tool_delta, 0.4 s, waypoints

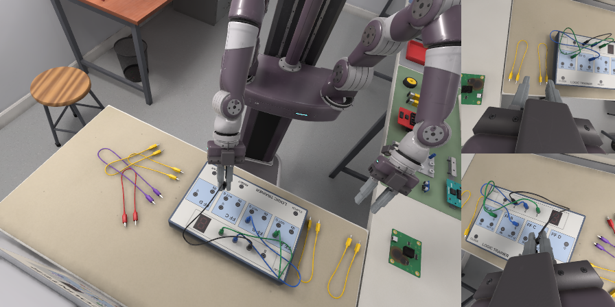R 63 644 322, 5 81 -58, -100 0 -9, 11. L 437 594 268, -33 84 -44, -86 -7 50, 35. Base. Camera 806, 10 83 55, 99 -12 0

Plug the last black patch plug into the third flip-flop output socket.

R480500543500500500489 L474445488513485492500 B500500500
